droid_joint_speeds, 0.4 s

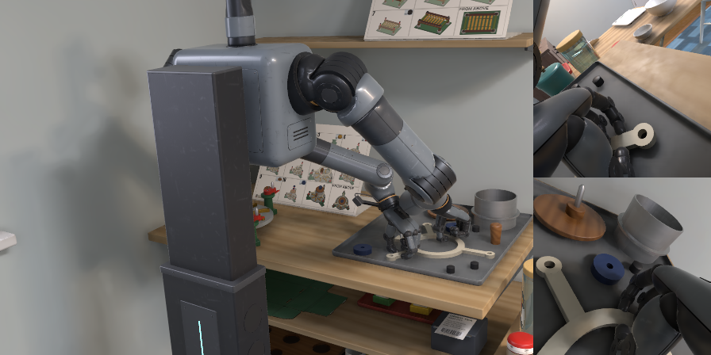R joints 22 36 -51 74 4 -51 88, 607 -264 804, 4 9 -100, 86 -50 -1, 4, tips 17 33 107, 25 62 109, 6 44 75, -13 40 67. L joints 54 -3 -79 48 93 -46 -57, 439 -189 803, -8 2 -100, 23 97 0, 5, tips 17 -32 107, 25 -61 108, 6 -44 74, -13 -40 66. Torso joints 796. Base. Camera -1038 -869 1530, 76 58 -29, 59 -81 -7

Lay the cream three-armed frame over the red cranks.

[0.02, 0.10, 0.01, 0.25, 0.08, -0.19, -0.03, 1.00, 0.005, 0.026, -0.011, -0.003, -0.024, -0.013, 0.000, -0.002, -0.013, 0.000, 0.000, -0.015, 0.06, 0.28, -0.04, 0.49, -0.10, -0.01, 0.31, 1.00, 0.002, -0.015, -0.005, 0.000, 0.013, -0.005, 0.000, 0.000, -0.006, 0.000, 0.000, -0.005, 0.001, 0.000, 0.000, 0.000]
